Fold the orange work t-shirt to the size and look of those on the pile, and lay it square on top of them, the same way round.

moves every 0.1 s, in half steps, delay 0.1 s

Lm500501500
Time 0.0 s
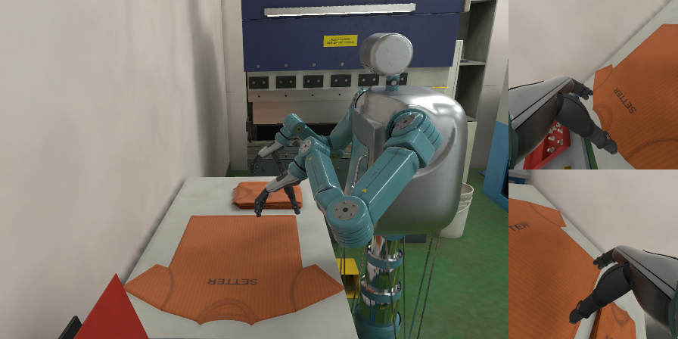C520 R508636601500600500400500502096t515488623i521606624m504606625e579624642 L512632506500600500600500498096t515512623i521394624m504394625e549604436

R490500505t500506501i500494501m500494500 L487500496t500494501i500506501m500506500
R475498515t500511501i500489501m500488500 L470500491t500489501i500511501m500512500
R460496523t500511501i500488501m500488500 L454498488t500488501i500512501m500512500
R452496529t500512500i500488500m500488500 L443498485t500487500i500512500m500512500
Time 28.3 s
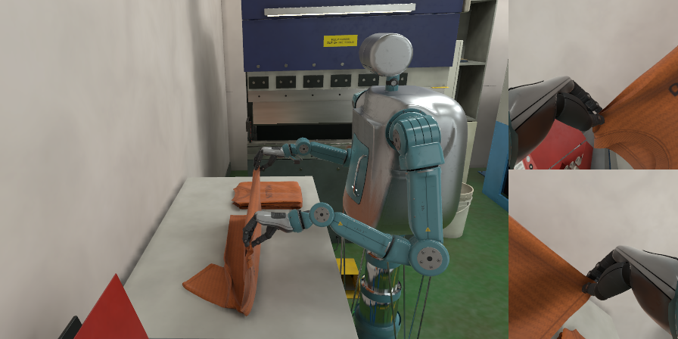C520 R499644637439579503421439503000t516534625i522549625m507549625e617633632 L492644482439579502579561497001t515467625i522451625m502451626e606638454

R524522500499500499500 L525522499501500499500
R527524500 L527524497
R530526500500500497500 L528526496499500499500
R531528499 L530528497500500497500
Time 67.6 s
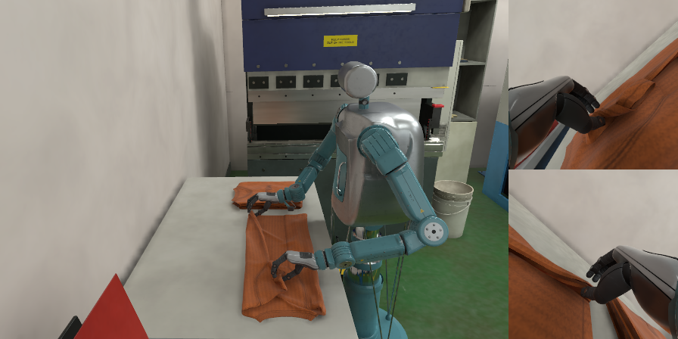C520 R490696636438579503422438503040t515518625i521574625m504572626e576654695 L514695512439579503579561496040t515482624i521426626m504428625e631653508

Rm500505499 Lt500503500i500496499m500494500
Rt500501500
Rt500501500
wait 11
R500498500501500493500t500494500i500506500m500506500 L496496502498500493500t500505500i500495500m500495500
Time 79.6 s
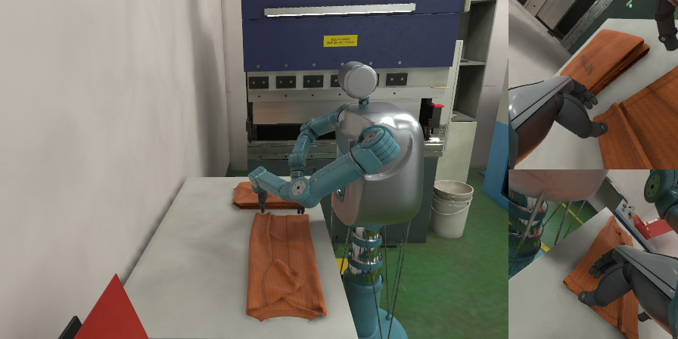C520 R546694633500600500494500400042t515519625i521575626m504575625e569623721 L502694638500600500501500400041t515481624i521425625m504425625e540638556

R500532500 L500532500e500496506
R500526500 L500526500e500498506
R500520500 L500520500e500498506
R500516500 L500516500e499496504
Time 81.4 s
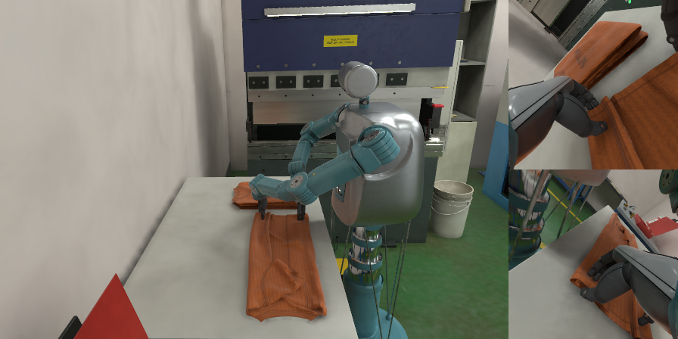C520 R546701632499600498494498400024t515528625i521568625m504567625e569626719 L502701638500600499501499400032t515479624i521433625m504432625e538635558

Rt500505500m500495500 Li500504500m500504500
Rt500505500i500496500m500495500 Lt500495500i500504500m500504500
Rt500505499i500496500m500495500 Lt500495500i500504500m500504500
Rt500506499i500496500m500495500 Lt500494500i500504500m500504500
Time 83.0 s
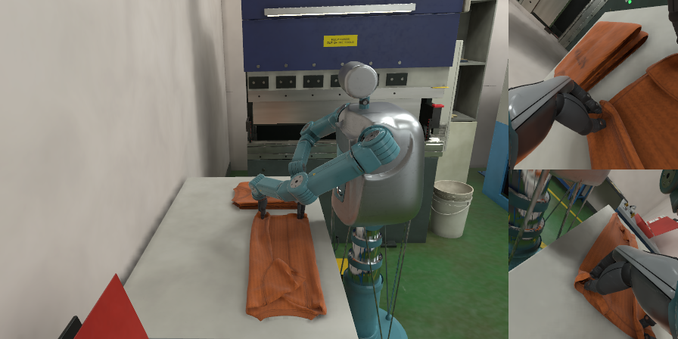C520 R546701632499600498494498400000t514542625i517556625m504555625e569626719 L502701638500600500501500400002t515470624i522454624m504452624e538635558

Lt504470488i497517491m501508496
hold
hold
Lt504470488i497518490m499508496
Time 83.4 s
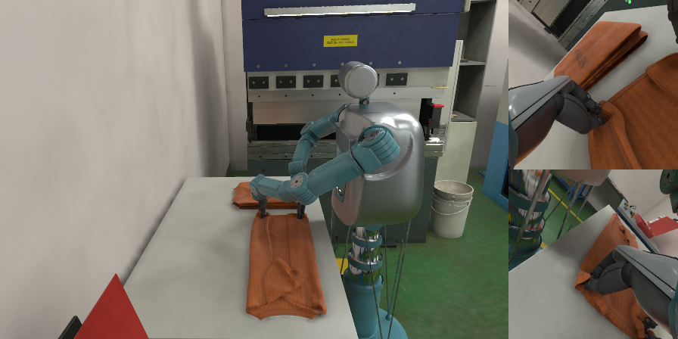C520 R546701633499600498494498400000t514542625i517557625m504555625e569626719 L502701638500600500501500400000t515469624i521454624m506453624e538636558

hold
R499506504 L501502499t504469488m501509496
R499496504 L501492496
R499484501 L500480494e486488479
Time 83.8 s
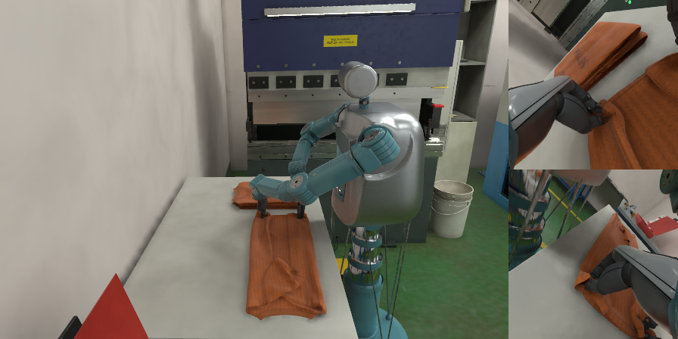C520 R546701633499600499494499400000t514542625i517557625m504555625e569625719 L502701638500600500501500400000t515468624i522454624m503454624e538636557

R498472496 L498470490t504470488e478478474
R498464490 L498464487e476474470
R498462487 L498464485503500500500m502508496e479476467
R498464485503500500500 L498466482
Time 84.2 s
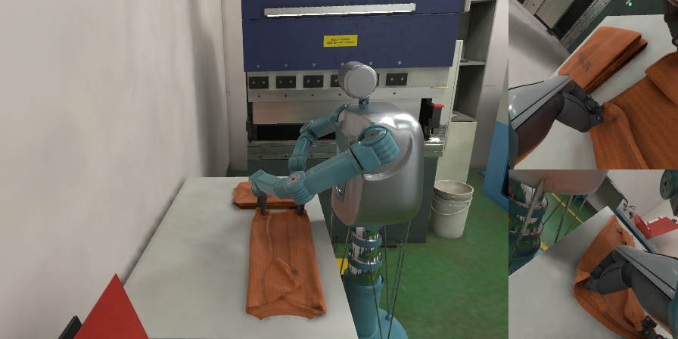C520 R545693631500600500494500400000t514542625i517556625m504554625e568624720 L501693635499600501501501400000t515465624i522454624m505454625e533631550

R499468480504500498500 L499468477503500500500
R498470479504500498500 L498470476504500498500
R498476482503500500500 L496476478
R499484486503500500500 L499484483503502500500
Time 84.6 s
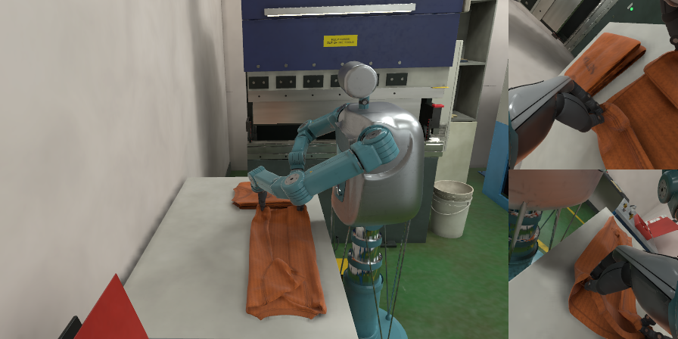C520 R545687627500600502494502400000t514542625i517556625m504554625e564624718 L501687631500600503501503400000t516466624i522454624m507454625e531629543

L500492492
R500498497
hold
hold
hold
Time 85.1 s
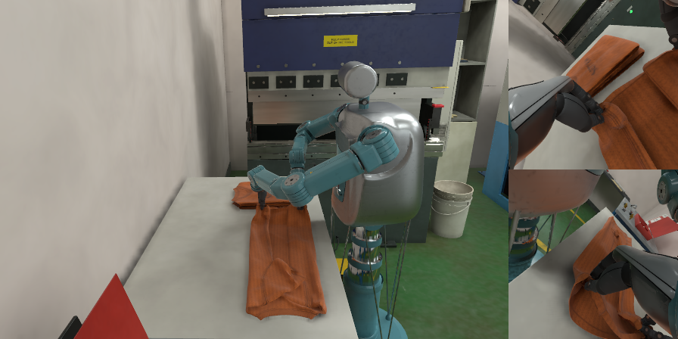C520 R545686626500600503494503400000t514542625i517556625m504554625e563624717 L501686630500600504500504400000t516466624i522454624m507454625e531629542

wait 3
R500492492 L500492492
R499482480 L499482480
R499474472503500500500 L496474472503500500500
R500472470 L496472469
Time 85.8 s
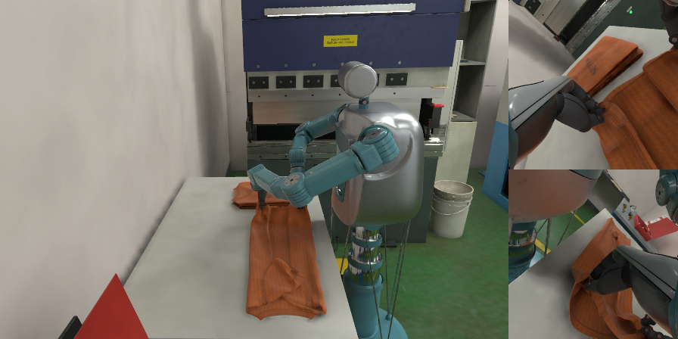C520 R545683623500600504494504400000t514542625i517556625m504554625e560625714 L500683626499600504501504400000t516466624i522454624m507454625e531628537

R499470469503500500500 L496470466
R500468467504500501500 L497468465501500499500
R500464462506500500500 L496466461503500500500
R500462459 L495464458503500500500
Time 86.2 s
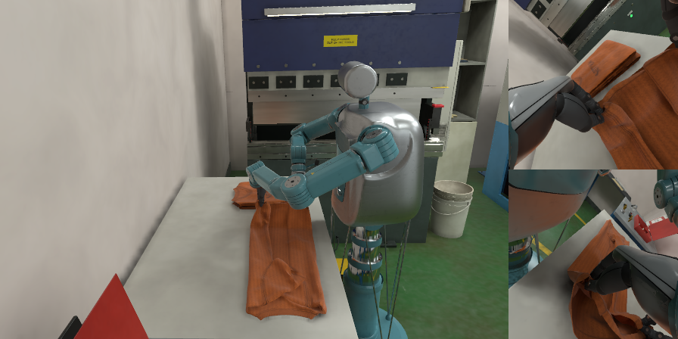C520 R545676616500600507494507400000t514542625i517556625m504554625e553625708 L500676619499600506501506400000t516466624i522454624m507454625e530626529

R500462456503500500500 L495462455
R500462456503500500500 L495462455501500499500
R500460453504500498500e451488444 L495460452503500500500e502478453
R499460450506500500500 L495460449503500500500
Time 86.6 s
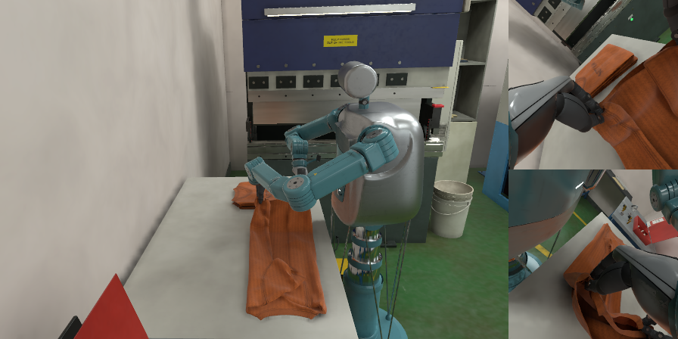C520 R545667606501600509494509401000t514542625i517556625m504554625e543625697 L499667609499600508501508400000t516466624i522454624m507454625e531622518

R498460449506500500500 L495460449504500498500t503471488
R498460449 L495460449
R498460449503500500500 L495460446503500500500
R499460448506500500500 L495460446503500500500
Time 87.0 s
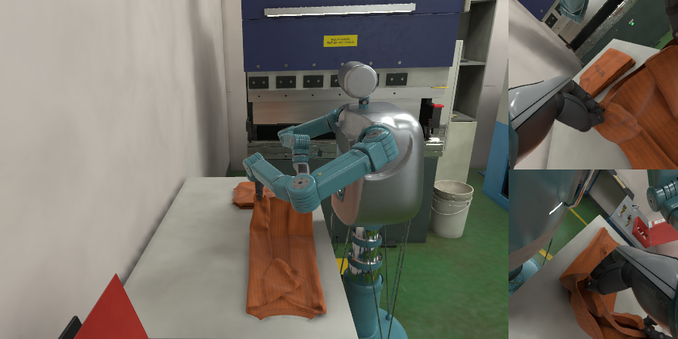C520 R545659595501599513494513401000t514542625i517556625m504554625e535621683 L498659598499599510501510401000t516465624i522454624m507453625e533618508

R498460446 L496462445
R498462449504500501500 L495462446503500500500
R499464450504500501500 L495462446503500500500
R499464448504500498500 L495462446503500500500
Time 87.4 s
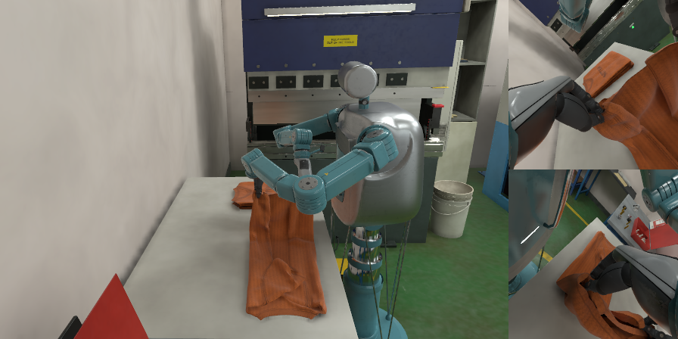C520 R544649583501599517494517402000t514542625i517556625m504554625e529616668 L497649584499599513501513401000t516465624i522454624m507453625e537615500

R498464446504500498500 L494464448
R498464446504500501500 L495468449503502500500e516480468
R499468450 L497470451
R500470453503500500500e494456448 L497470453501500499500
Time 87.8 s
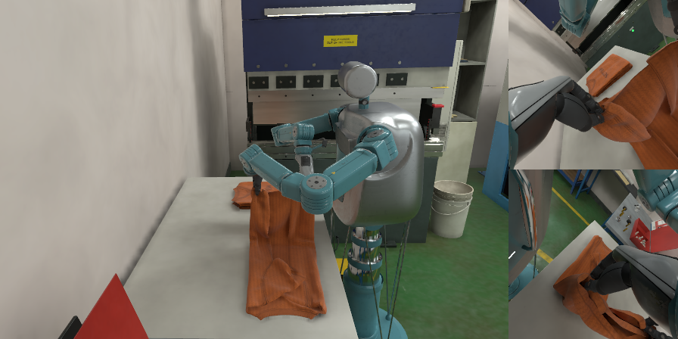C520 R544642572501598520494520402000t514542625i517556625m504554625e527610655 L496642573499599515500515401000t516465624i522454624m507453625e541611492

R498472455503500500500e493442455 L495472455501500499500
R498474458503500500500e496438461 L495474458503500500500
R498476460503500500500e500446465 L497476459503500500500
R497478465e503448467 L496478463
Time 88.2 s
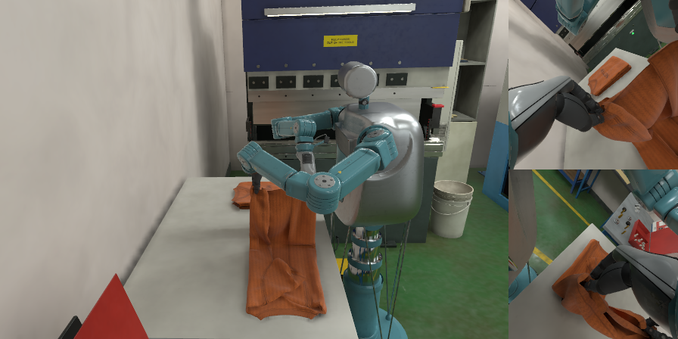C520 R544636563501597523495523403000t514542625i517556625m504554625e526597645 L495636564499599517501517401000t516465624i522454624m507453625e544609488

R499482469501500501500e505452472 L497482468501500499500
R500484473e506456473 L497484473
R499490483501500499500e504474484 L499490483
hold
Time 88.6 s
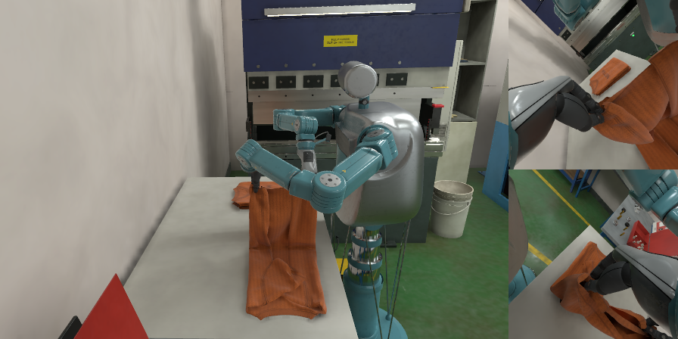C520 R544634558501597524495524403000t514542625i517556625m504554625e527589640 L495634560500598517501517402000t516465624i522454624m507453625e546607485

hold
hold
hold
hold
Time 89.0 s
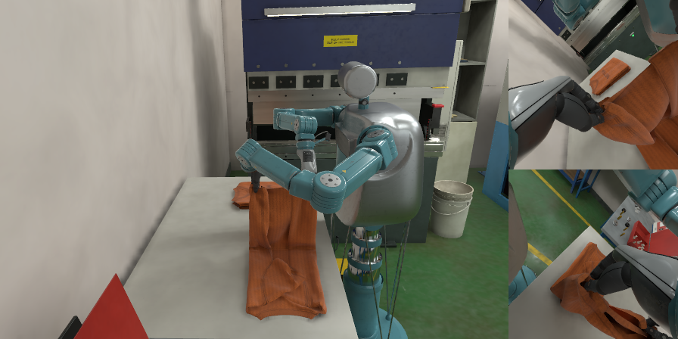C520 R544634558501597524495524403000t514542625i517556625m504554625e527589640 L495634560500599517501517401000t516465624i522454624m507453625e546607485

hold
hold
hold
hold
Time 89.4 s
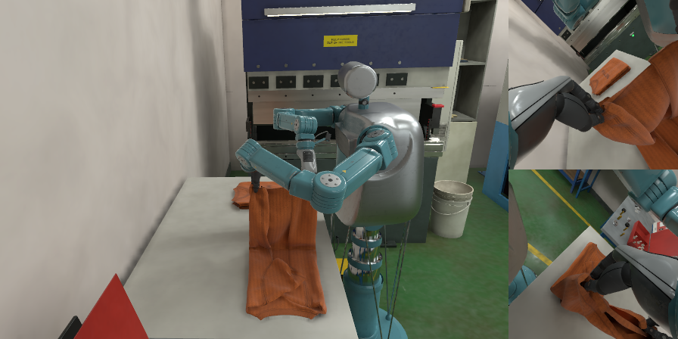C520 R544634558501597524495524403000t514542625i517556625m504554625e527589640 L495634560500599517501517401000t516465624i522454624m507453625e546607485

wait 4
Lm498510494
hold
hold
hold
R500500503 L499500501 B500501500
R499500504 L499500504 B500502500
R499500504 L499500504 B500502500
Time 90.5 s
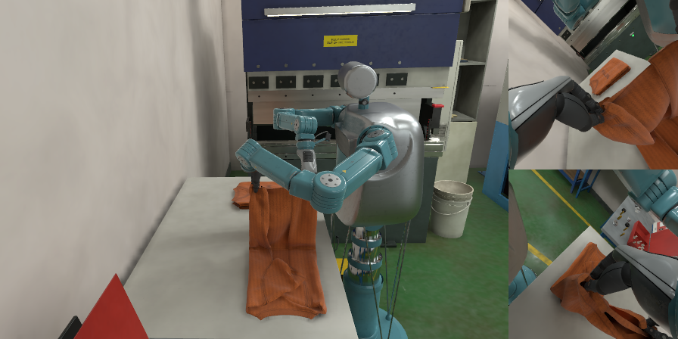C520 R544634558501597524495524403000t514542625i517556625m504554625e527589640 L495634560500599517501517401000t516465624i522454624m507453625e546607485

R500500506 L500500506 B500503500
R500500508 L500500508 B499504500
R500500508 L499500510 B499505500
R500498511 L499500510 B499505500
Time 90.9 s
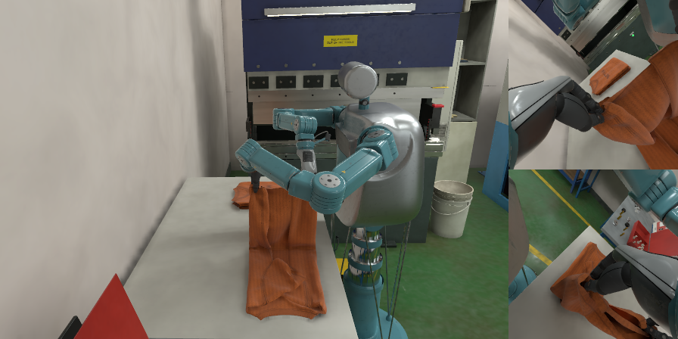C520 R544634558501597524495524403000t514542625i517556625m504554625e527589640 L495634560500599517501517401000t516465624i522454624m507453625e545608484

R499498513 L499500513 B500506500
R498500514 L499500516 B500506500
R498500514 L498500514 B499507500
R499500516 L499500516 B499508500
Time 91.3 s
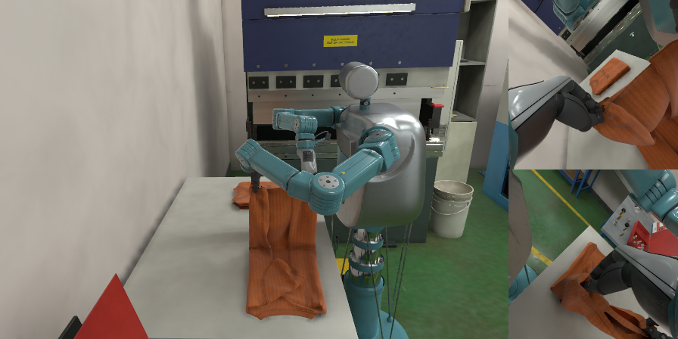C520 R544634558501597524495524403000t514542625i517556625m504554625e526589640 L495634560500599517501517401000t516465624i522454624m507453625e544608483

R501500517 L501498517 B499509500
R499500518 L499500518 B499509500
R498500520 L498500520 B499510500
R499500521 L499500521 B499510500
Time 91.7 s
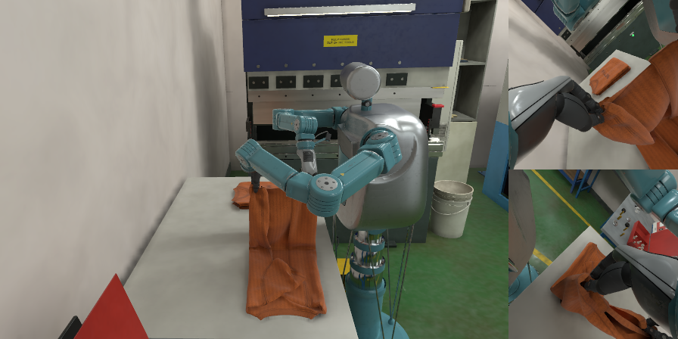C520 R544634558501597523495524403000t514542625i517556625m504554625e526590640 L495634560500599517501517401000t516465624i522454624m507453625e542608481

R499500521 L499500521 B499511500
R497500524 L498500523 B499511500
R497500524 L498500526 B499512500
R498500526 L497500527 B499513500
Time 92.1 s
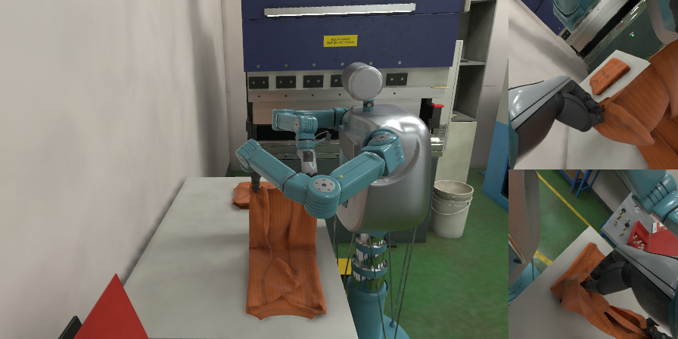C520 R544634558501597523495524403000t514542625i517556625m504554625e526590640 L495634560500599517501517401000t516465624i522454624m507453625e540608479

R500500527 L497500527 B499513500
R498500528 L498500526 B499513500
R497500530 L500500530e489494515 B498514500
R497500530 L498498531 B498514500
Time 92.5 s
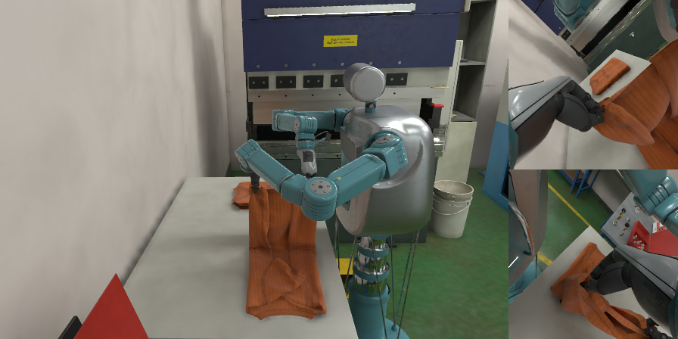C520 R544634558501597523495523403000t514542625i517556625m504554625e526590640 L495634560500599517501517401000t516465624i522454624m507453625e538608477

R498500528 L500498530 B499515500
R498500531 L498500531 B499515500
R498500531 L496502531 B498515500
R498500531 L497500533 B498516500
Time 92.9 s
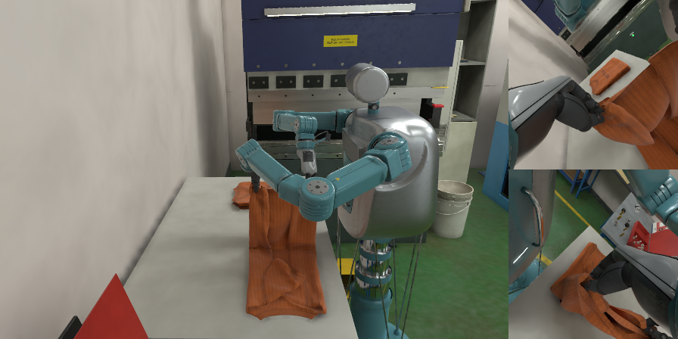C520 R544634558501597523495523403000t514542625i517556625m504554625e527591640 L495634560500599517501517401000t516465624i522454624m507453625e536608475

R499498534 L500498533 B498516500
R497500533 L497500533 B499516500
R496500534 L496500534 B499516500
R497500535 L497500535 B498517500
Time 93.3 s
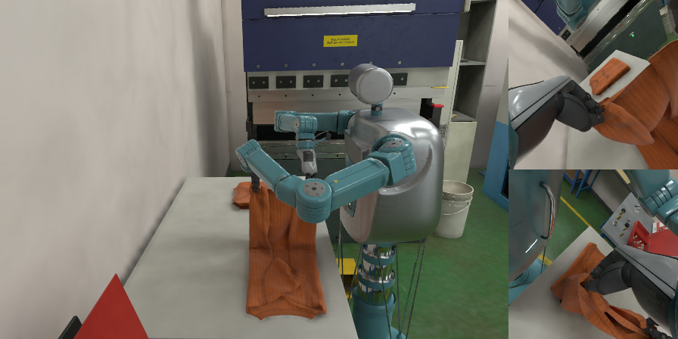C520 R544634558501597523495523403000t514542625i517556625m504554625e529592640 L495634560500599517501517401000t516465624i522454624m507453625e533608473

R499500534 L499500534 B498517500
R499500534 L500500533501500501500 B498517500
R497500535e511494538 L497500535 B499517500
R497500535 L497500535 B499517500
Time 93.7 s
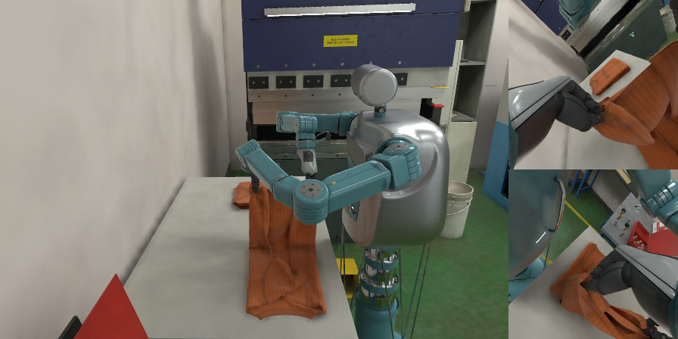C520 R544634558501597523495523403000t514542625i517556625m504554625e531592641 L495634560500598517501517402000t516465624i522454624m507453625e531608471

R499500534 L497500535 B498517500
R499500534 L499500534 B498517500
R500498535 L500498535 B498517500
R497500535 L497498535e491490527 B498517500
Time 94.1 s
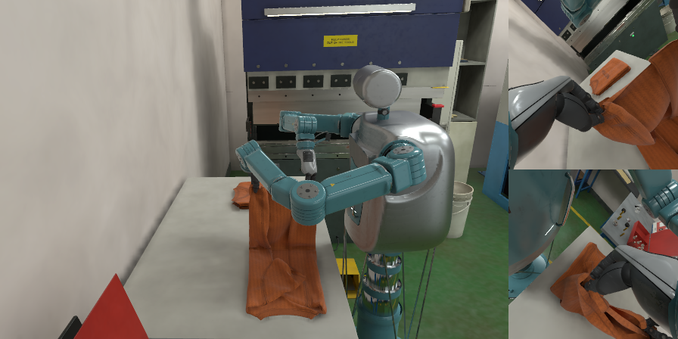C520 R544634558501597523495523403000t514542625i517556625m504554625e535592641 L495634560499598517500517402000t516465624i522454624m507453625e530607470

R497500535 L497500535e491490527 B498517500
R497500535 L499500534 B499517500
R499500534 L499500534 B499516500
R497500533 L496500534 B498516500
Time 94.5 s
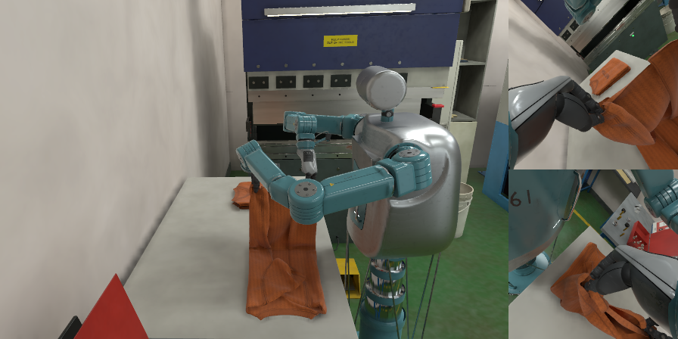C520 R544634558501597523495523403000t514542625i517556625m504554625e540593641 L495634560499598517500517402000t516465624i522454624m507453625e528606468

R497500533 L497500533 B498516500
R498500531 L500498533 B499516500
R497500533 L498500531 B499516500
R497500533 L496502531 B498515500
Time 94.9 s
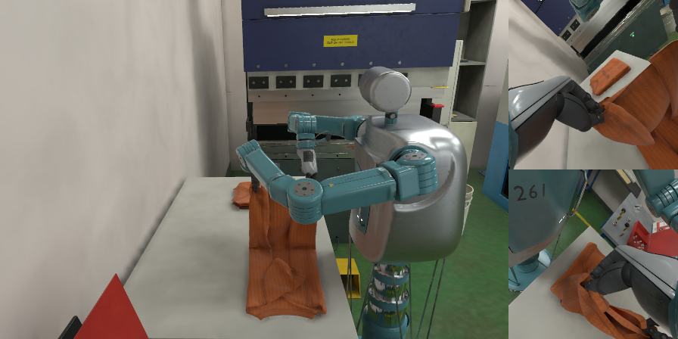C520 R544634558501597523495523403000t514542625i517556625m504554625e545594641 L495634560499598517500517402000t516465624i522454624m507453625e528605468

R498500531 L498500531 B498515500
R500500530 L501498531 B499514500
R498500528 L498500528 B499514500
R495500528 L495500528 B499514500
